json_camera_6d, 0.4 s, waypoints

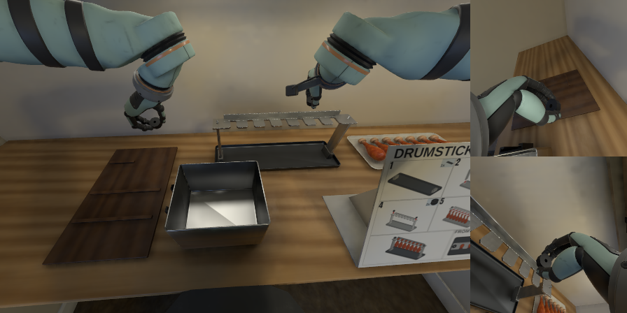R 205 -148 412, 27 47 84, 9 -88 46, 20, tips 12 24 104, 21 56 105, 5 55 105. L -202 -87 395, 0 31 95, 93 -35 12, 20, tips 13 -23 104, 20 -55 105, 5 -55 105. Base. Head 0 38. Camera 1343, 0 -68 -73
{"right": {"position": [0.205, -0.148, 0.412], "rotation": [-0.957, 0.049, 0.285, 0.093, -0.881, 0.465], "gripper": 0.020, "thumb": [0.012, 0.024, 0.104], "index": [0.021, 0.056, 0.105], "middle": [0.005, 0.055, 0.105]}, "left": {"position": [-0.202, -0.087, 0.395], "rotation": [-0.370, -0.883, 0.290, 0.929, -0.351, 0.115], "gripper": 0.020, "thumb": [0.013, -0.023, 0.104], "index": [0.020, -0.055, 0.105], "middle": [0.005, -0.055, 0.105]}, "base": [0.000, 0.000, 0.000], "head": [-0.001, 0.663]}

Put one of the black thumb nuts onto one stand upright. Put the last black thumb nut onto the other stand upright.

{"right": {"position": [0.205, -0.148, 0.412], "rotation": [-0.960, 0.056, 0.275, 0.085, -0.877, 0.473], "gripper": 0.004, "thumb": [0.013, 0.035, 0.101], "index": [0.019, 0.049, 0.103], "middle": [0.005, 0.051, 0.103]}, "left": {"position": [-0.202, -0.087, 0.395], "rotation": [-0.369, -0.882, 0.292, 0.930, -0.351, 0.112], "gripper": 0.006, "thumb": [0.014, -0.040, 0.099], "index": [0.019, -0.047, 0.103], "middle": [0.005, -0.046, 0.102]}, "base": [0.012, -0.106, 0.038], "head": [-0.002, 0.663]}
